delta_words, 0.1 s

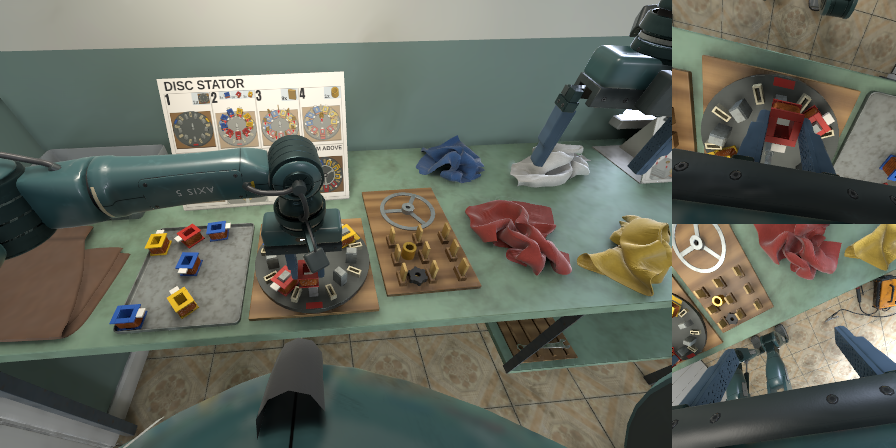R 325 210 317, 0 100 0, 99 0 -14, 110. L -48 412 287, 0 100 0, -100 0 -8, 33. Base. Camera 507, 0 72 69, 100 0 0

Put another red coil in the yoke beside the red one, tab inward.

R right 0 L right 5 down 4 away 1 tipaway 0 close 12 B500500500
